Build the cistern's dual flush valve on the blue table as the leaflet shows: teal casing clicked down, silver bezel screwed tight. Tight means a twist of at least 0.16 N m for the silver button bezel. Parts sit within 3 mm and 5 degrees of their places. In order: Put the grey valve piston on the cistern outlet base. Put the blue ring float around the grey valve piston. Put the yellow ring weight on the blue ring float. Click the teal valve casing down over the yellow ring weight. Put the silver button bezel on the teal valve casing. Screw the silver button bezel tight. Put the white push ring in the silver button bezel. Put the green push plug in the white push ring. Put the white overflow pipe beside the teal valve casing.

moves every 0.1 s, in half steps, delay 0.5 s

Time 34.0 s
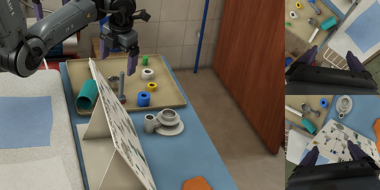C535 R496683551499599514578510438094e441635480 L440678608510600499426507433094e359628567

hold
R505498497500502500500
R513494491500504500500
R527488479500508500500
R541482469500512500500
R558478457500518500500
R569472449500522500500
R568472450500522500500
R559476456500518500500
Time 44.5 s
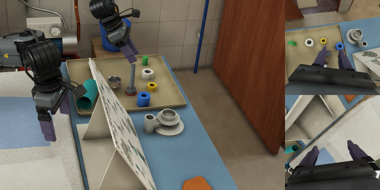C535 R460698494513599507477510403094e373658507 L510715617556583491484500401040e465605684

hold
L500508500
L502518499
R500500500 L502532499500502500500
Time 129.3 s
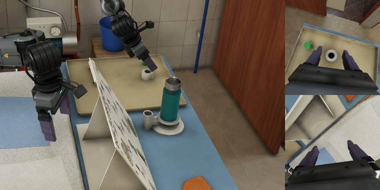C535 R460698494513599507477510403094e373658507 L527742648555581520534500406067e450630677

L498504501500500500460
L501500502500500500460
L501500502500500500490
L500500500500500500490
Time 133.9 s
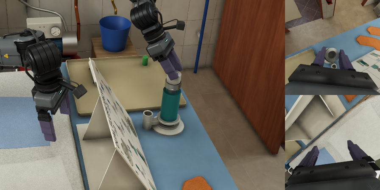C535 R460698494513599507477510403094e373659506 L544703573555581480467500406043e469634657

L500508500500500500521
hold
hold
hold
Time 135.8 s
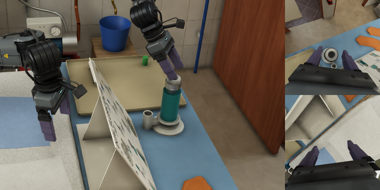C535 R460698494513599507477510403094e373659506 L543697574555581482469500405064e470633658

L485540594500488500481
L483542595500488500500
L482544596500488500500
L482542596500488500500
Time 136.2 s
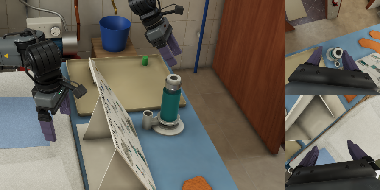C535 R460698494513599508477510403094e373659507 L540696589556582487478500402064e466629666

L483542595500488500500
L483542595500488500500
L482544596500488500500
L482544596502488499500
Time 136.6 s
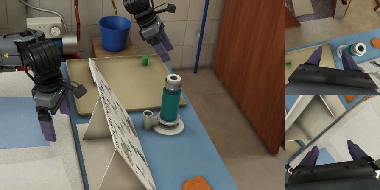C535 R460698494513599508477510403094e373658507 L536705610557582492487500401058e462619678

L482542596502490499500
L483542595499490498500
L483542595499488498500
L481544594502488499500
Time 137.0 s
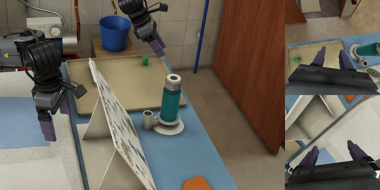C535 R460698494513599508477510403094e373658507 L532714631558582498496500400045e459610685

L482544593502488499500
L484542582499490498500e472524505
L488540567499490498500
L491536546
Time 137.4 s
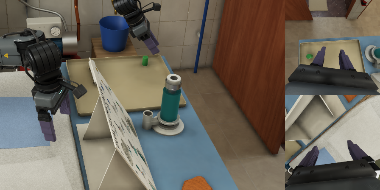C535 R460698494513599508477510403094e373658507 L529723649558581502503500400045e457607688

L496526525502496499500
L496516512
L498508504
hold
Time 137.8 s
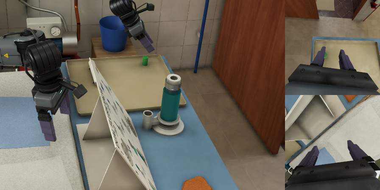C535 R460698494513599507477510403094e373658507 L525733669559581507512500401045e451611689

hold
hold
L500508500
L500516500
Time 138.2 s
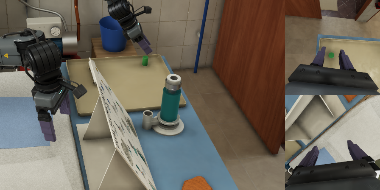C535 R460698494513599507477510403094e373658507 L524736671559580508513500401045e449615688

L500528500
L502534499498500501460
L499530498500500500460
L499520498500500500460
L500510500500500500460
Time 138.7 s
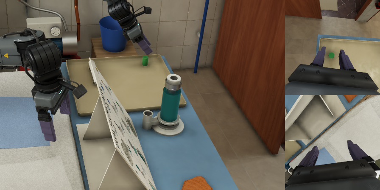C535 R460698494513599507477510403094e373658507 L524738671559580508513500401045e449617687

hold
hold
hold
hold
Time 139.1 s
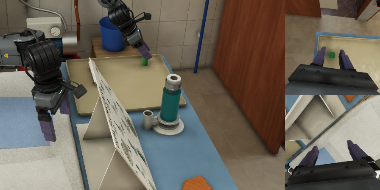C535 R460698494513599507477510403094e373658507 L524744671559581508513500401034e447623684

hold
L500490500
L500476497500502500500
L506458484500504500500
L508446465501506502500
L511442443500508503500
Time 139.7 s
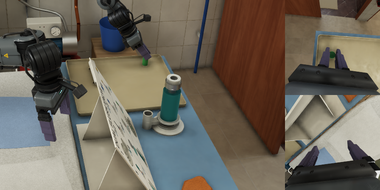C535 R460698494513599507477510403094e373658507 L524744671559581508513500401022e447623683

L515442424498510501500
L516444411500512500500
L517446405500512500500
L520448403500512500500
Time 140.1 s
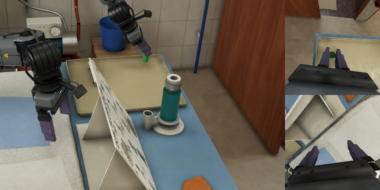C535 R460698494513599507477510403094e373658507 L525734665558581506509501400022e450615687

L520450403501512502500
L517448403500512503500
L518448404498512501500
L518448404500514500500
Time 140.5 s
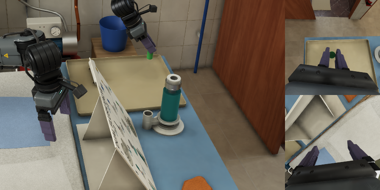C535 R460698494513599507477510403094e373658507 L529723648559581501502500400022e456608687

L517448403500514500500
L519448401500512500500
L520448403500512500500e510548466
L517448403498512501500
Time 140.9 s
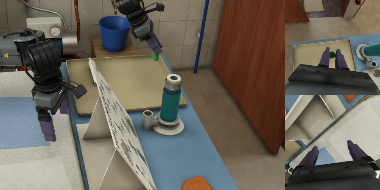C535 R460698494513599507477510403094e373658507 L533712627558581496493500400022e460609685

L517450405498512501500
L518448404499512498500
L518452404499512498500
L516468415500512500500
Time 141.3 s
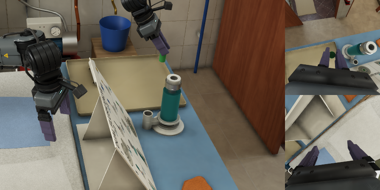C535 R460698494513599507477510403094e373658507 L538700606557581490483501401022e463617679

L512488430500510500500
L508512453499508498500
L503530473499508498500
L502530489
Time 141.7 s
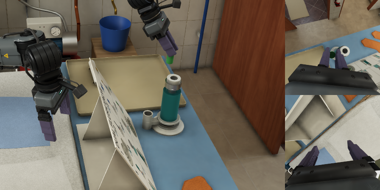C535 R460698494513599507477510403094e373658507 L542689584557581484474500403022e468627666

L500524497
hold
L498504501
L500502500500502500500
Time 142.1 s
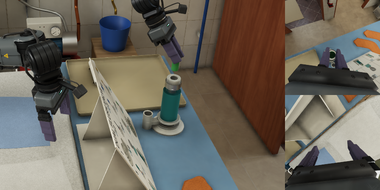C535 R460698494513599507477510403094e373658506 L544692573556581480467500406022e471631658

hold
hold
hold
hold
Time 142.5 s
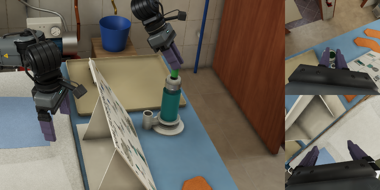C535 R460698494513599507477510403094e373658507 L544694573556581480467500406022e471632658

L498504501
L498508501
L498510501
L500510500
L500510500
L500510500
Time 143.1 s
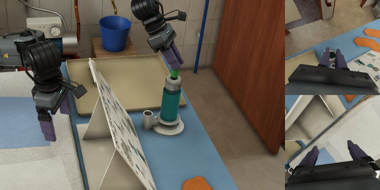C535 R460698494513599507477510403094e373658507 L544694573556581480466500406022e471632658

L500510500
L499510498
L499510498
L500510500
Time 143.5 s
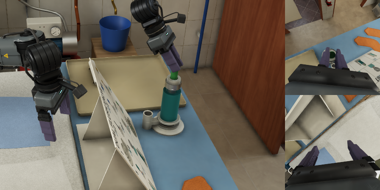C535 R460698494513599507477510403094e373658507 L544697573556581480466500406022e470632658

L501510502
L500510500
L500510500
L500508500
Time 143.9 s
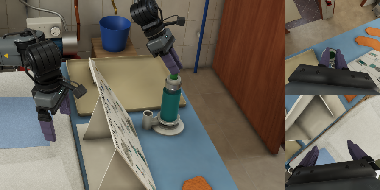C535 R460698494513599507477510403094e373658507 L544699573556581480466500406022e470632658

L500510500
L500508500500500500521
hold
hold
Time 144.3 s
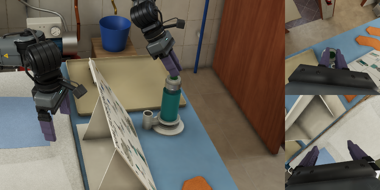C535 R460698494513599507477510403094e373658507 L544701573556581480466500406022e470633657

hold
hold
hold
hold
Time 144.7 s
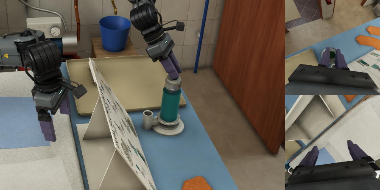C535 R460698494513599507477510403094e373658507 L544703573556581480466500406025e470633657

hold
L500490500500498500500
L498478501501494502500
L495470506500488507500
L488468511496480512500e489518488
L477478523496468515500
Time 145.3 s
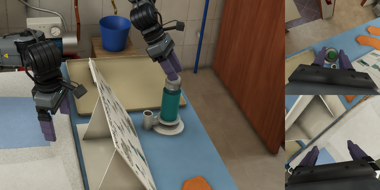C535 R460698494513599507477510403094e373658507 L544702573556581480466500406043e470633657

L464494535495460518500
L454516547497456519500
L446532555499452520500
L440538557500450517500e443552467
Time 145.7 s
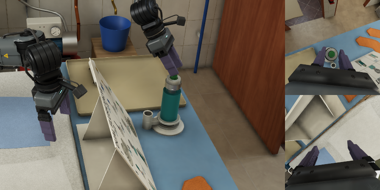C535 R460698494513599507477510403094e373658507 L542696575553584485478496403043e469635656

L443538552500452514500e436554464
L464526532501470509500e441548461
Le449538465
Le455530471
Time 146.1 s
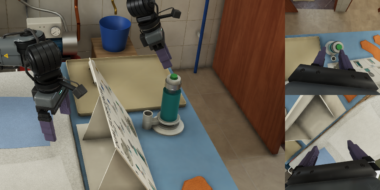C535 R460698494513599508477510403094e373658507 L533699584545589497508493401043e461643652

Le458522478
Le462516485
L498500504500498500504e467512491
L479512522502482503500e461512496
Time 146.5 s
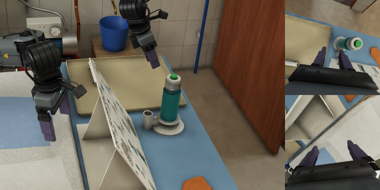C535 R460698494513599507477510403094e373659507 L525704591538592506530494405043e449653645

L455528544503462508500e450512498
L441538556504452509500
L441536559505450507500
L442536557506450505500
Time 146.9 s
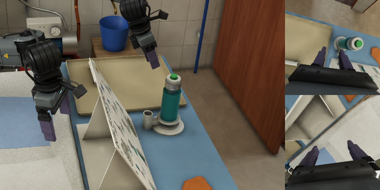C535 R460698494513599507477510403094e373659506 L525704591537592507531495405043e440657641

L442536557509450506500
L441536556510450503500
L440536557511450502500
L441536559513450501500
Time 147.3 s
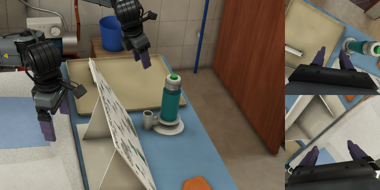C535 R460698494513599507477510403094e373658507 L513711602527594520560499420047e429659642

L441536556513450498500
L441534556515452497500
L440534557517452496500
L441534556518452495500
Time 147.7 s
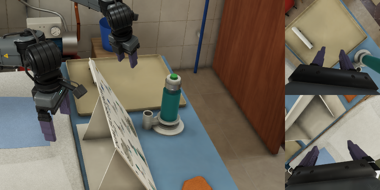C535 R460698494513599507477510403094e373658507 L500719615514593535586506449047e422658646

L441534556520454493500
L450534550518460495500
L457536543518466495500
L469532529514474495500
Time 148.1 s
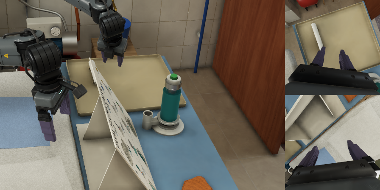C535 R460698494513599507477510403094e373658507 L487727627500588547599507485047e418656652

L480524517508484497500
L490516507503492498500
L498508501
hold
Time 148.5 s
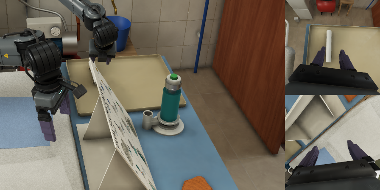C535 R460698494513599507477510403094e373658507 L475735638488581558598503518047e416655655

hold
hold
L500510500
L500524500
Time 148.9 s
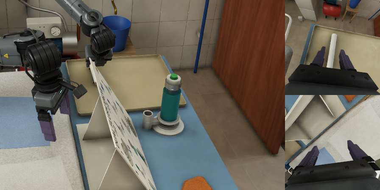C535 R460698494513599507477510403094e373658507 L472738640484579560597500525047e417655655

L502540499
L502550499500500500460
L502542499500500500460
L500528500500500500460
L500514500
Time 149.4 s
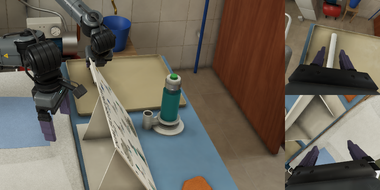C535 R460698494513599507477510403094e373658507 L473740640484579560597500525047e418655655

L498504501499500498460
hold
hold
hold
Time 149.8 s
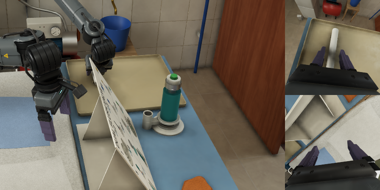C535 R460698494513599507477510403094e373658507 L473749640484578560597500525047e423656652

hold
L500490500
L502480499498500497500
L505470494494498492500
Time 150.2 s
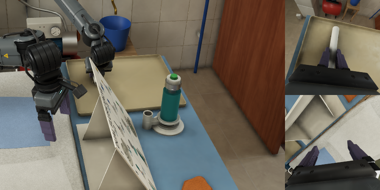C535 R460698494513599507477510403094e373658507 L473750640485579560597499525023e423656653

L511462485491496487500
L521462471486494480500
L529468461482492474500
L536474453478492472500
L539478448478492472500
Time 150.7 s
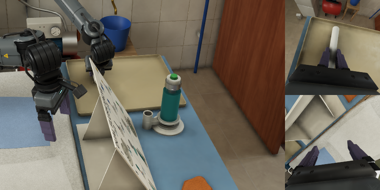C535 R460698494513599507477510403094e373658507 L473747640486580559597498525023e420655655

L541478444476492473500
L541478444474492474500
L540480445474492474500
L540480445474490474500
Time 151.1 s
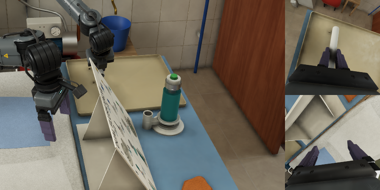C535 R460698494513599507477510403094e373658507 L478740633498588548594485531023e416653658

L540478442473490475500
L540476442472490478500e488506489
L539476444471492479500e484508484
L539476444471492479500
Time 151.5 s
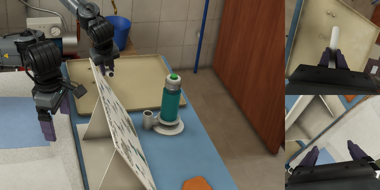C535 R460698494513599507477510403094e373658507 L487735621514594532587473541023e416652660

L540476445471490479500
L541476444469490480500
L540474442467492481500
L539474444467492481500
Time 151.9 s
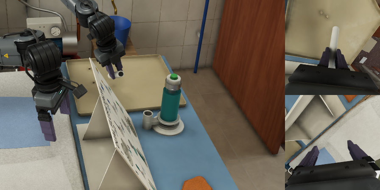C535 R460698494513599507477510403094e373658507 L497730608529595514578468554023e415653658

L539474444467492484500
L537474445465494485500
L539472444465494485500
L537474445466494487500
